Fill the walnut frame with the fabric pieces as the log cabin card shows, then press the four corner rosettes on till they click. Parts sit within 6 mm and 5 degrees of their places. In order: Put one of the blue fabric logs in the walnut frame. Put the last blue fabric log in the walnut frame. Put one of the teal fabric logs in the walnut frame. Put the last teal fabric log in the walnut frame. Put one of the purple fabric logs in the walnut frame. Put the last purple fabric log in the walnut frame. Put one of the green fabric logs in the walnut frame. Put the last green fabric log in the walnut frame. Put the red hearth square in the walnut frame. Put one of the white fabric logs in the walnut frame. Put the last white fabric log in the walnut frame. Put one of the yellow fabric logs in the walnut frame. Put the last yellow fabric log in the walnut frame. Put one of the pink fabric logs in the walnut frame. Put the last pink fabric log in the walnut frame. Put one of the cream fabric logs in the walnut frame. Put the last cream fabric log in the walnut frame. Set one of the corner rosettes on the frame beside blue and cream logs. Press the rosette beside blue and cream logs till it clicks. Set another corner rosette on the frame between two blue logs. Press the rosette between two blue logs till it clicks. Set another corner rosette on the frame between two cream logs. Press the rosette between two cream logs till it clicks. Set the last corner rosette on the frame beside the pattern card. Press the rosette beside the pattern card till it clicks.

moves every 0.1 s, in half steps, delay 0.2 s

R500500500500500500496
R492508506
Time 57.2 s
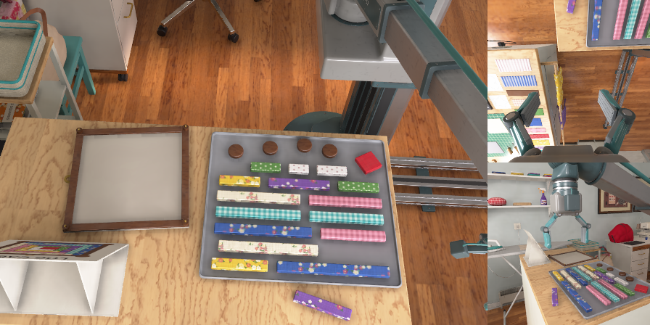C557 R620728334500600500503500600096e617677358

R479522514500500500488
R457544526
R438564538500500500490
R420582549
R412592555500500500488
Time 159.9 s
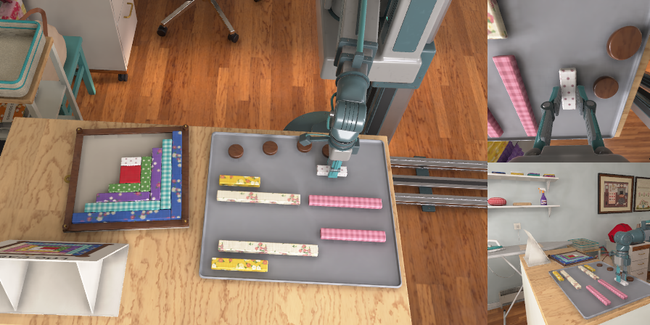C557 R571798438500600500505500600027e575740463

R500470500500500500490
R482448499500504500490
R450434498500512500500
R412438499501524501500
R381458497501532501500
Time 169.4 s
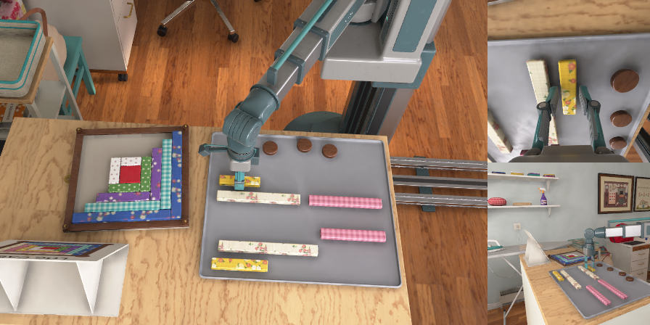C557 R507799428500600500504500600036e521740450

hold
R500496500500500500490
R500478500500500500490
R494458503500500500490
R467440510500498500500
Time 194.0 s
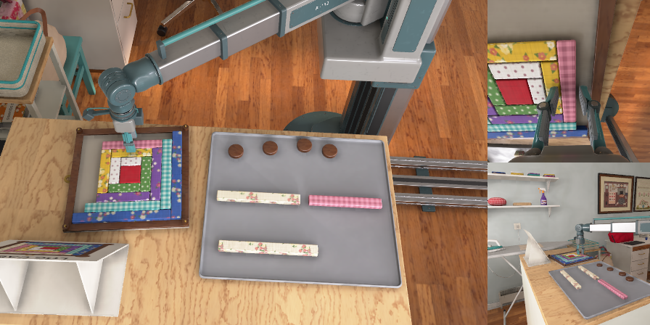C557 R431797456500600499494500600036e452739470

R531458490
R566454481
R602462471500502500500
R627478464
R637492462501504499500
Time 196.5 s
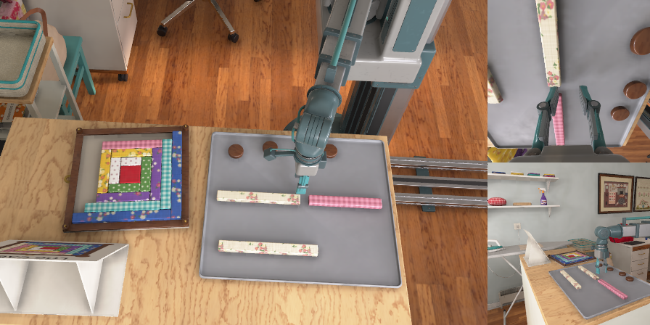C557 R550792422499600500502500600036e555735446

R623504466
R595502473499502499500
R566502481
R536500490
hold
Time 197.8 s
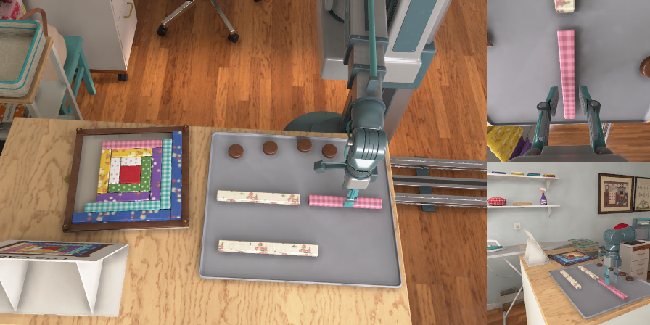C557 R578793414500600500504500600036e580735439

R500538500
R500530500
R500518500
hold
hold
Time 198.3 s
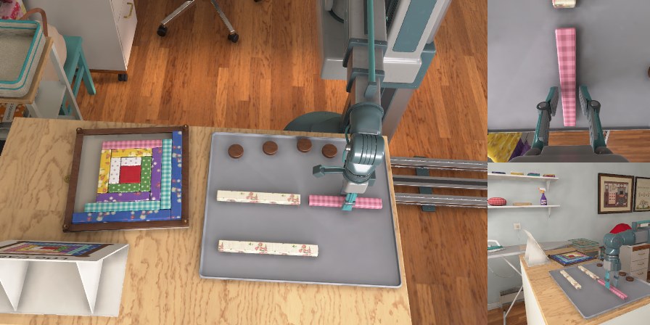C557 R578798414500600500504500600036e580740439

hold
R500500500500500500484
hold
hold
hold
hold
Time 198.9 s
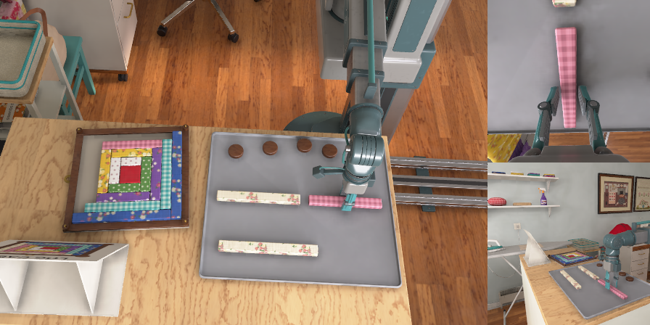C557 R578799414500600500504500600034e580740439

hold
R500488500500500500490
R500468500500500500490
R482448502500504500490
R452434505500512500500
R416440510501522501500
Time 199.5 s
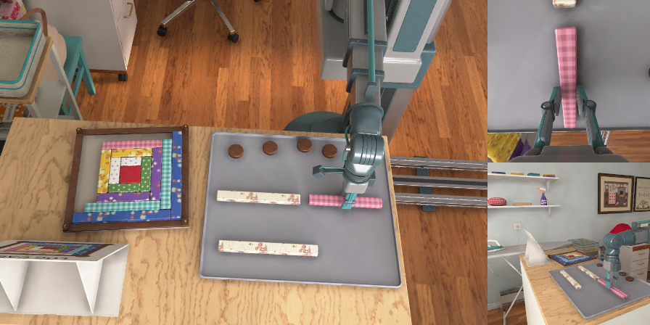C557 R578797414500600500504500600026e580739439

R385456514500528500500
R366478516501534501500
R356492518500536500500
R354500518501536501500
R354504518500536500500
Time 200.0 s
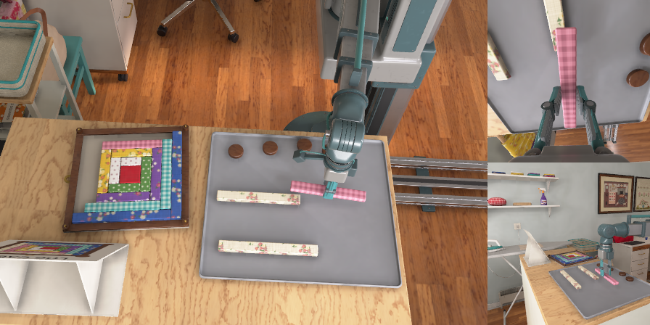C557 R562787416500600500518500598026e567731440

R352506517501536501500
R352506517501536501500
R352504517500536503500
R354504518499536501500
R354504518499536501500
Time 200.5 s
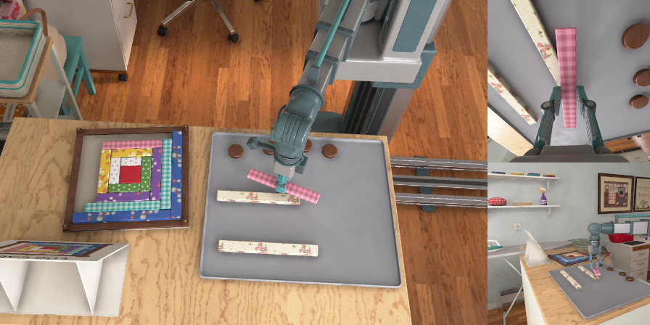C557 R532787419501600500542500591026e542731442

R354504518500536500500
R354504518501536501500
R354504518501536501500
R354504518501536501500
R352504517500536500500
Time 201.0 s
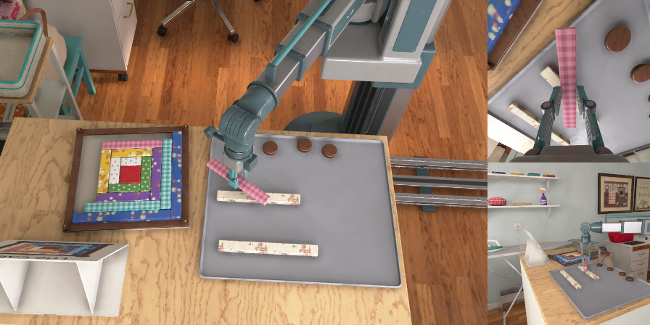C557 R503788423501600500563500578026e516732444

R352504517499536501500
R354504518499536501500
R354504518500536503500
R354504518501536501500
R352504517501536501500
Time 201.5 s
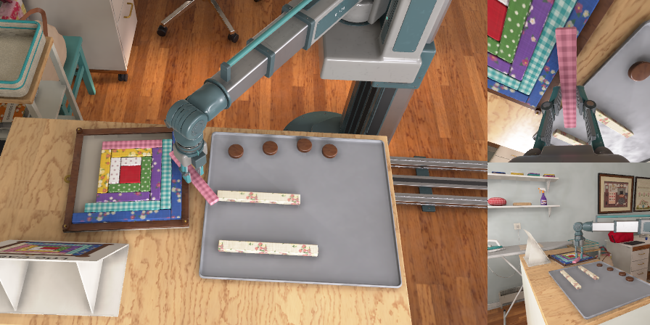C557 R473789426501600499580500560026e490732445

R354504518500536500500
R354504518500536500500
R354504518500536500500
R354504518501536501500
R355504517501536501500
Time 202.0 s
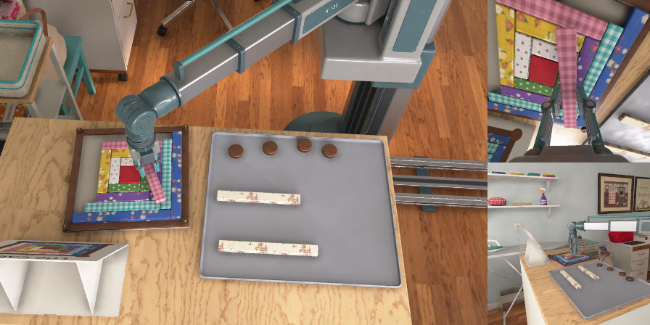C557 R444790430501600500593500538026e462733447

R361504517500534503500
R375504516499532501500
R400502512499524501500
R434502507500516500500
R463500505500510500500
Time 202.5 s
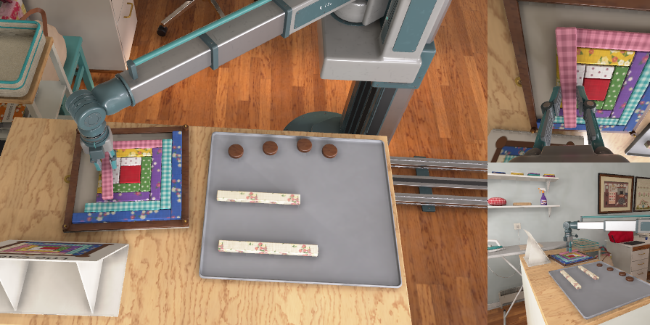C557 R418791433500600500599500516026e436734448

hold
R493500502
hold
hold
hold
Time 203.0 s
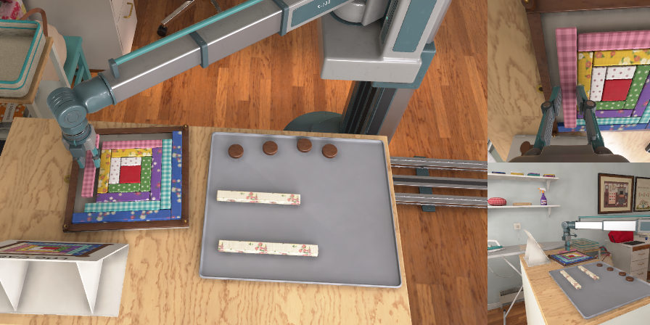C557 R407791435500600500600500506026e427734449

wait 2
R503512497
R504524496
R505530494
R508528494
R507522495
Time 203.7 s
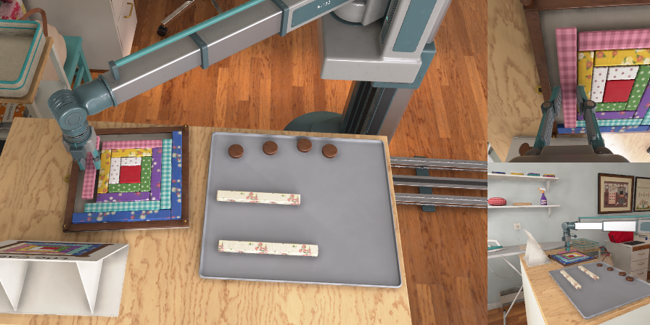C557 R407793434500600500600500506026e427735449

R506516497
hold
hold
hold
hold
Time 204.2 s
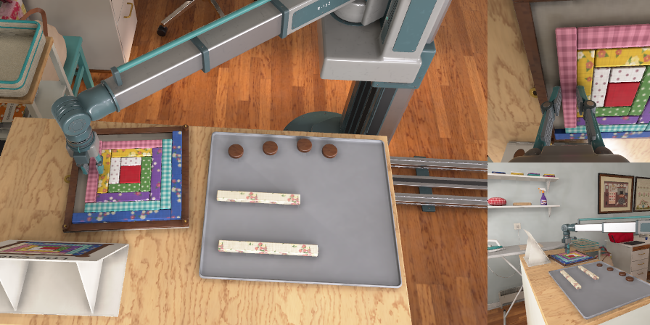C557 R408797433500600500600500506026e428739448

R500500500500500500510
hold
hold
hold
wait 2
R504490498500498500500
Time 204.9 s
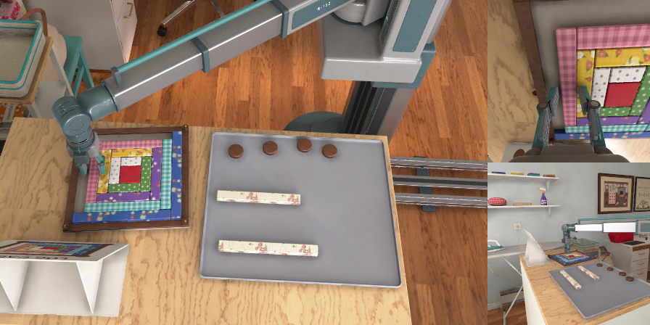C557 R408797433500600500600500506036e428739448

R510470498500496500500
R535456494500486500500
R570454488500474500500
R605464485500460500500
R628482481500452500500
R636494481500448500500
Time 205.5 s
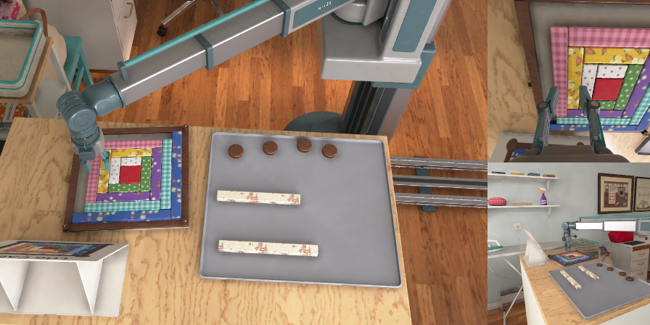C557 R412792433500600500599500512036e433735447

R638502479500448500500
R639504478500448500500
R641506479500448500500
R641506479500448500500
R641506479500448500500
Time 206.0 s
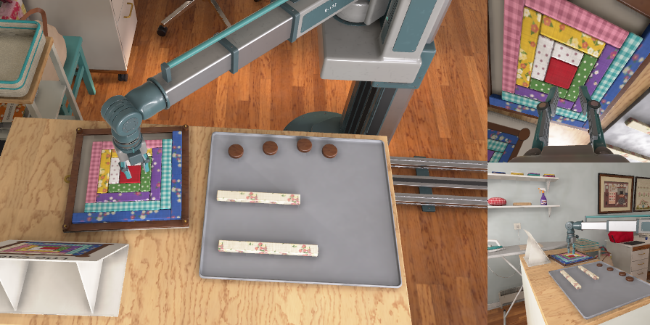C557 R442790428500600500588500548036e458733445

R639506478501448499500
R641506479501446499500
R639506480501446499500
R641506479499446499500
R641506479499448499500
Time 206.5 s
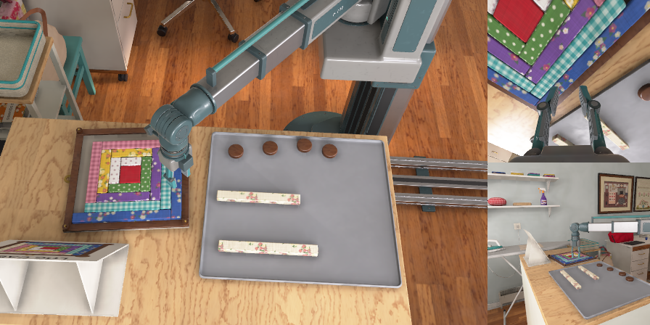C557 R470791424499600500564500577036e484734442

R639506478499448499500
R641504479501448499500
R641504479501448499500
R634504481500450500500
R621504483500454500500
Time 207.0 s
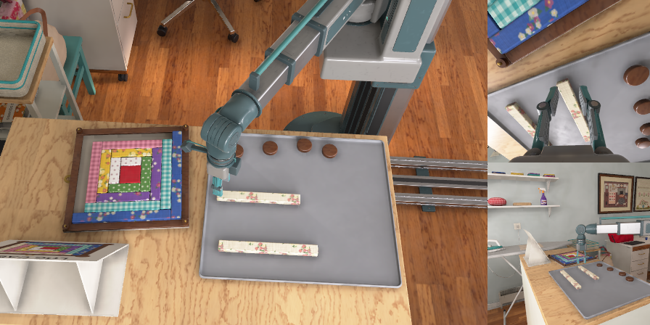C557 R498792419500600500532500595036e509735440

R597504485499462499500
R566502490500474497500
R538502494
R517500496500494500500
R507500498500498500500
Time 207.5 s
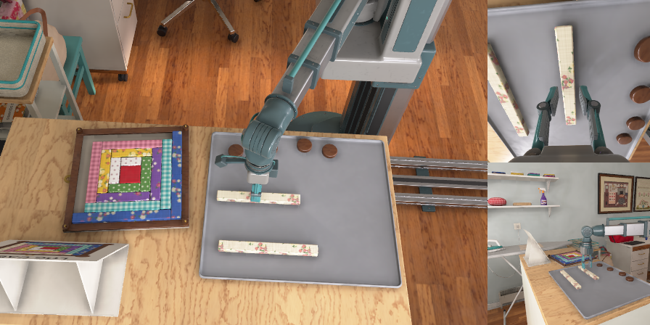C557 R518793416500600500507500600036e529735439

hold
hold
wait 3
R499518501
R499532501
R499538501
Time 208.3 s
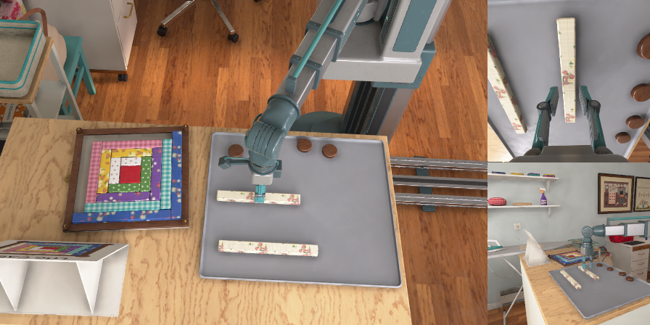C557 R520793416500600500504500600036e531735438

R497530500
hold
R500508500
hold
R500502500500500500484
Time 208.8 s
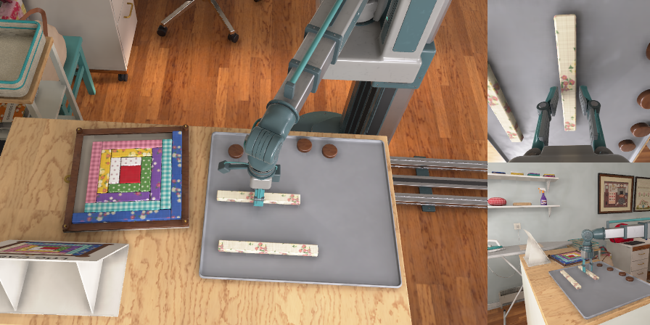C557 R520798416500600500504500600036e531740438

R500500500
hold
hold
hold
hold
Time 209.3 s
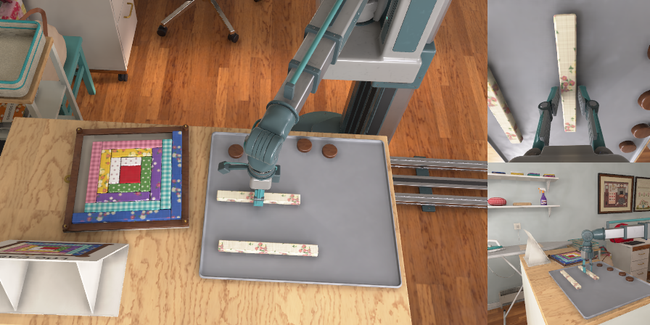C557 R520799416500600500504500600028e531741438

R500496500500500500490
R500480500500500500490
R494458503500500500490
R470440516
R441434533500498500500
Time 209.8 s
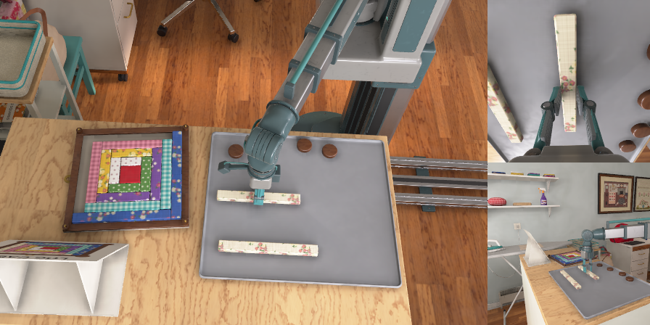C557 R520798416500600500504500600026e531740438

R407450548
R387470559500496500500
R374490567500496500500
R370500569500496500500
R369506570501496501500
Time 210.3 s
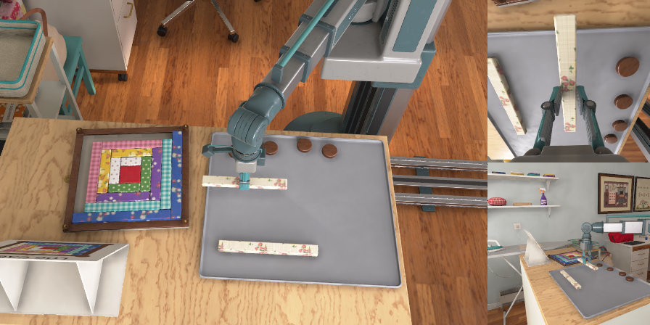C557 R508788422500600500503500600026e520731444

R369506570501496501500
R369508570501496501500
R369506570501496501500
R369508570501496501500
R369506570501496501500
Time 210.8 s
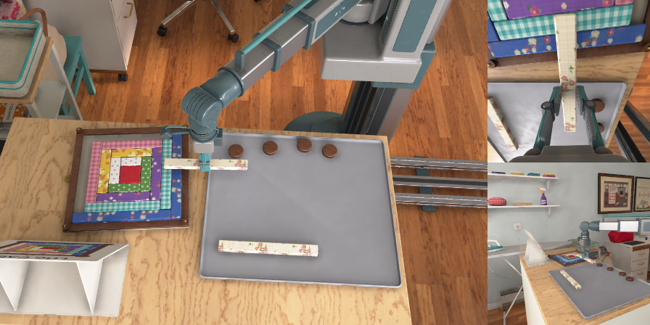C557 R481788436501600500500500600026e498732455

R369508570500496500500
R369506570499496501500
R369508570499496501500
R370508569500496503500
R380506564501496501500
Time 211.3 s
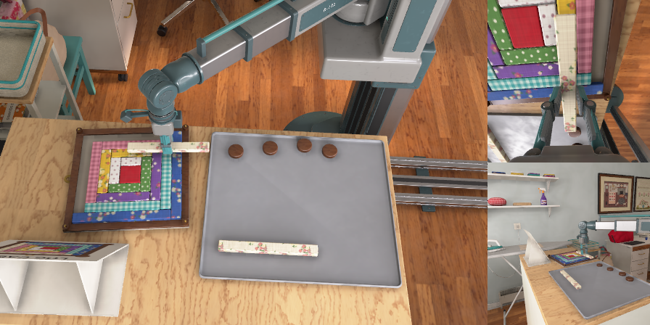C557 R455790450501600500497500600026e474733466

R396506555501496501500
R426504540
R453502525
R478500512
R490500505
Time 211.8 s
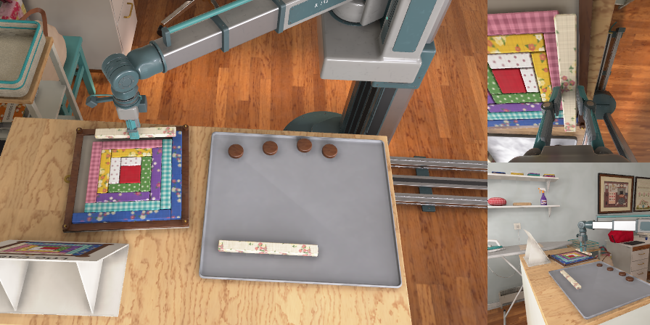C557 R432791462500600500494500600026e454734476

hold
hold
hold
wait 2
R503512500
R504524498
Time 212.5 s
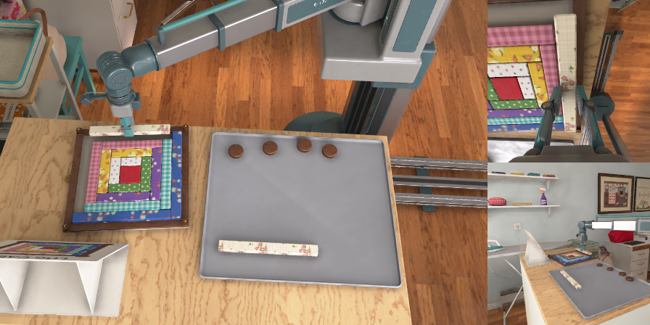C557 R429791464500600500494500600026e451734477

R507530495
R505528494
R505522494
R504516496
hold
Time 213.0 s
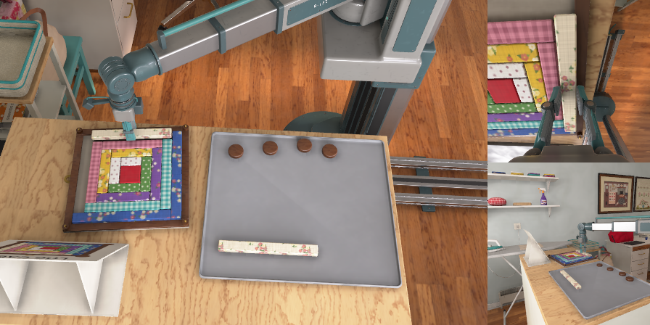C557 R430795463500600500494500600026e452737476

hold
hold
R503502500500500500510
hold
hold
hold
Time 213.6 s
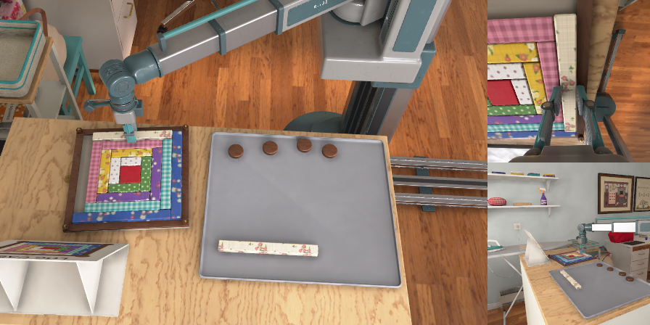C557 R430797463500600500494500600026e452739476

R500500500
hold
R500496500
R503482497
R512464489
R537456468
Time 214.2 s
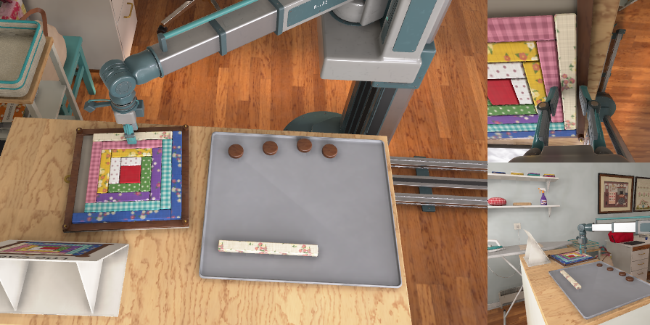C557 R431797463500600500494500600036e452739476

R564456445500502500500
R588470421
R602486411500504500500
R607498406
R609502404500504500500
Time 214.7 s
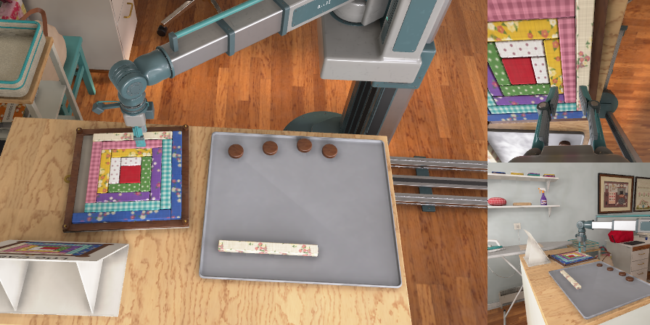C557 R441789454500600500495500600036e460733470

R609504404
R609506404499504499500
R610506405
R610506405499504499500
R610504405
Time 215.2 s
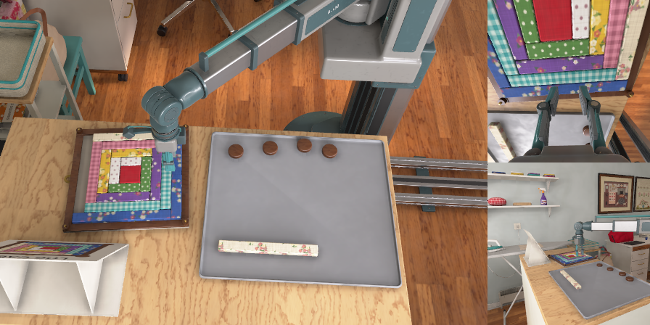C557 R460790437499600501497499600036e479733454

R610506405500504500500
R609506404
R610506403499504499500
R610504403
R611504404499504499500
